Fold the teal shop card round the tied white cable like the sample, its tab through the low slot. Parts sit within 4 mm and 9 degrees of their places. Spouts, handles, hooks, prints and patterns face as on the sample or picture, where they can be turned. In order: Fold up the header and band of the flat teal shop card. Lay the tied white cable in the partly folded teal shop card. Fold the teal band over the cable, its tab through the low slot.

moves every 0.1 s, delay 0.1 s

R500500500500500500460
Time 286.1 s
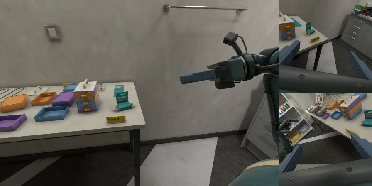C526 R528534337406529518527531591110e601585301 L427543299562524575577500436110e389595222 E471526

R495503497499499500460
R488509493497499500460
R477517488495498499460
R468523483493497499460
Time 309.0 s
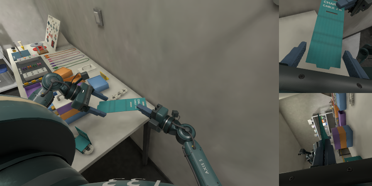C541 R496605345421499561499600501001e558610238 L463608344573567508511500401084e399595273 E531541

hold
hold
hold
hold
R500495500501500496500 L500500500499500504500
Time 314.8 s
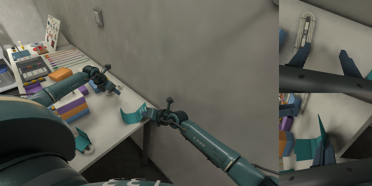C541 R502633356441556558576562519001e573589261 L462631397534586538575500433066e407578311 E531541

L488500508499491501500
L482499512499488501500
L480500513498487501500
L483500511498489501500
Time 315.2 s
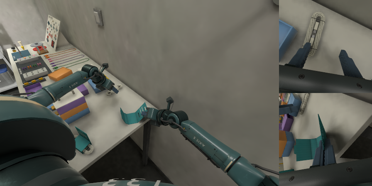C541 R502633356441556558576562519001e573589261 L456631402527587542584500445066e407578312 E531541

L489500507499492501500
L495500504
L498501501500498500500
hold
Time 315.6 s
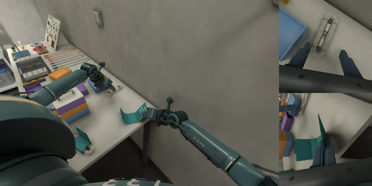C541 R502633356441556558576562519001e573589261 L453631404524587543588500452066e408577313 E531541

L500500500
R500501500 L500500501500501500488
R500503500 L499502502500504500500
R500505500 L498505504500507500500
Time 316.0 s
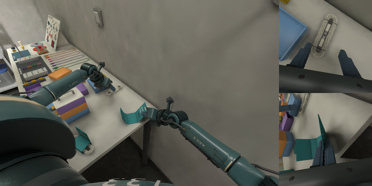C541 R502633356441555558576562519001e573589261 L453632404525587542586500449054e408578313 E531541

L496507507500511501500
R500505500 L496510508500512501500
L495514505500510500500
L496516502500507500500
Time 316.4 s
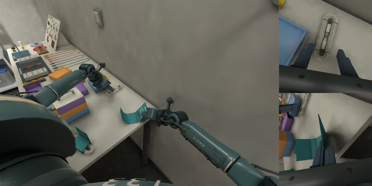C541 R502633356440555558576562519001e573589261 L451635407530588538578500438054e411579315 E531541

L496516500
L497514498
L498510498
hold
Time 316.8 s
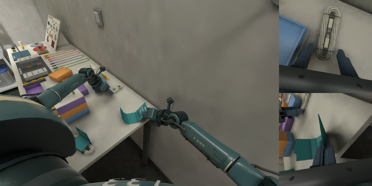C541 R502633356440555558576563519001e573589261 L450641406531588537576500435054e412580315 E531541

hold
L500500500500500500480
hold
hold
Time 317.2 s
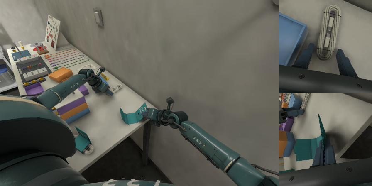C541 R502633356440555558576563519001e573589261 L450641406531587537576500435042e412580315 E531541

hold
hold
hold
L500500501500500500493
L500500501500500500504
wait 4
L500492500500504500500
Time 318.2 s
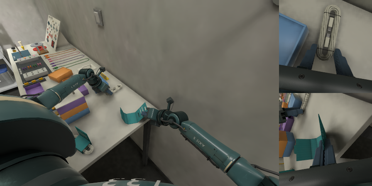C541 R502633356440555559576563519001e573589261 L450641406531587537576500435039e412580315 E531541

L501484499500508500500
L504479497500513500500
L508482494500517500500
L511487491500519500500
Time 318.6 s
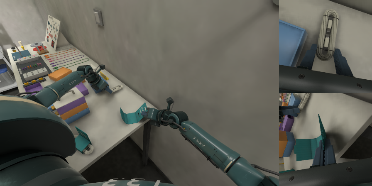C541 R502633356440555559576563519001e573589261 L451635405536588533567500426033e411577316 E531541

L510494491500516500500
L506498495
hold
hold
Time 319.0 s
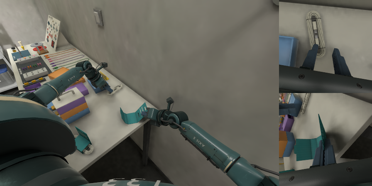C541 R502633356440555559576563519001e573589261 L454632402541587526553501415033e411577316 E531541

R500500500500500500500
hold
hold
hold
hold
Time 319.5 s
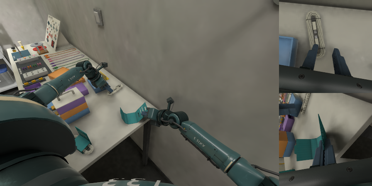C541 R502633356440555559575563519001e573589260 L454632402541587526553500415033e411577316 E531541

R500502500500500499500 L499501501499497501522
R501504500500499498500 L498503502498494502500
L497505503497490503500
L495507503496487505500
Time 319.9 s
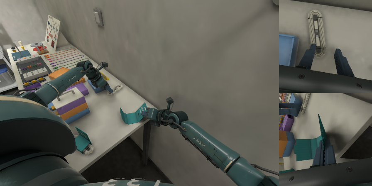C541 R502633356440555558576562519001e573589261 L453633403537589527560500420051e412577317 E531541

L495507504495485505500
L495507504495485505500
L496507503496487504500
L496507503497490504500
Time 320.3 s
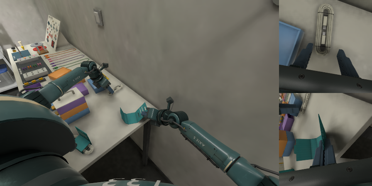C541 R502633356440555558576562519001e573589261 L452636404525593527575500433055e414577319 E531541

L498511502498494502500
L499516501499497501500
L499517500
L499514500
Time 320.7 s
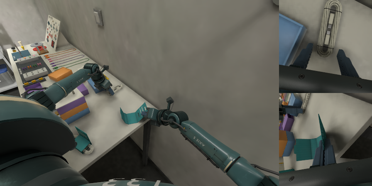C541 R502633356440555558576562519001e573589261 L451641405521594527578500438055e417578319 E531541

L500508500
hold
hold
L500500501500500500477
